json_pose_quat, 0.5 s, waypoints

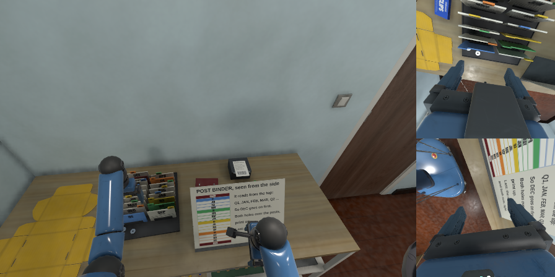R 331 -197 237, 21 1 -98, 97 -16 20, 94. L 587 251 219, 0 0 -100, 0 -100 0, 94. Base. Head -9 41. Camera 113 -12 950, 74 -12 -66, -16 -99 0
{"right": {"position": [0.331, -0.197, 0.237], "rotation": [0.062, 0.758, 0.644, 0.084], "gripper": 0.094}, "left": {"position": [0.587, 0.251, 0.219], "rotation": [0.000, 1.000, 0.000, 0.000], "gripper": 0.094}, "base": [0.000, 0.000, 0.000], "head": [-0.158, 0.724]}

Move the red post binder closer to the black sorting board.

{"base": [0.042, 0.086, -0.080]}
